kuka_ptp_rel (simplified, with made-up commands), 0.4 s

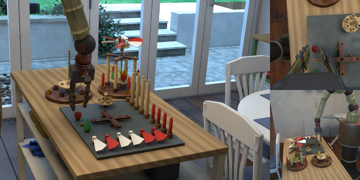R joints 15 23 50 89 39 24 -130, 516 -57 890, 5 25 -97, 98 -19 0, 39. Torso joints 377. Base. Camera -308 -1543 1561, 56 75 -33, 81 -58 5

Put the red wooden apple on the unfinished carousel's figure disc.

PTP_REL {A1 -0.07, A2 2.55, A3 1.98, A4 -2.98, A5 2.23, A6 -1.19, A7 -2.36}
